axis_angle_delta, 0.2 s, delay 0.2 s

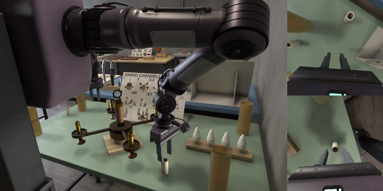R 219 -331 862, 0 0 -100, -93 36 0, 46. L 593 231 898, 0 0 -100, 31 -95 0, 29. Base. Camera -360 -500 1308, 87 36 -33, 37 -93 -5

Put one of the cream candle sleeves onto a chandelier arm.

right position: 0.0 0.2 -1.0
left position: 0.0 0.0 0.0
base: 0.0 0.0 0.0
